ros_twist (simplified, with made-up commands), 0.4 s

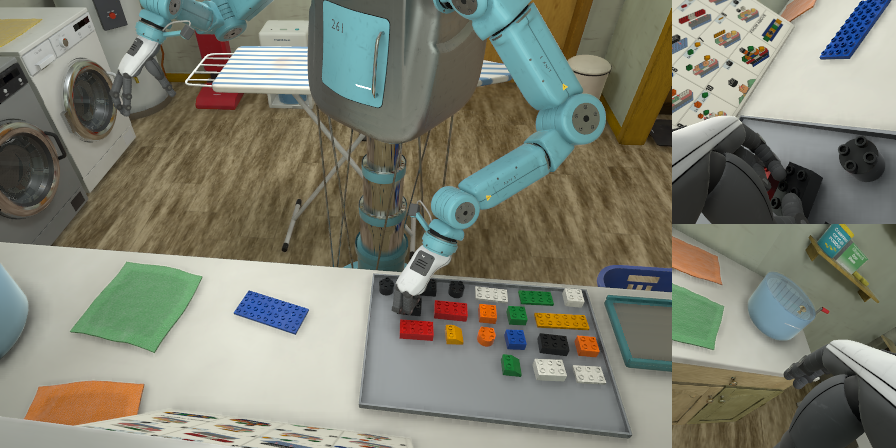R 476 -308 282, 0 0 -100, 100 0 0, 96, tips 15 -12 123, 21 106 124, 4 106 125. L 340 383 25, 0 0 -100, -99 -13 0, 9, tips 19 -29 107, 18 -63 108, 6 -43 72. Base. Camera 823 729 794, -48 -56 -68, -73 68 -5

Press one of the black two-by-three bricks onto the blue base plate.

right_twist: {linear: {x: 0.000, y: 0.000, z: 0.000}, angular: {x: 0.00, y: 0.00, z: 0.00}}
right_gripper: {position: 0.096}
right_thumb: {thumb_x: 0.000, thumb_y: 0.000, thumb_z: 0.000}
right_index: {index_x: 0.000, index_y: 0.000, index_z: 0.000}
right_middle: {middle_x: 0.000, middle_y: 0.000, middle_z: 0.000}
left_twist: {linear: {x: 0.091, y: -0.103, z: 0.077}, angular: {x: 0.00, y: 0.00, z: -0.07}}
left_gripper: {position: 0.000}
left_thumb: {thumb_x: -0.001, thumb_y: 0.001, thumb_z: 0.001}
left_index: {index_x: 0.000, index_y: 0.000, index_z: 0.000}
left_middle: {middle_x: 0.000, middle_y: 0.000, middle_z: -0.011}
cmd_vel: {linear: {x: 0.000, y: 0.000}, angular: {z: 0.000}}
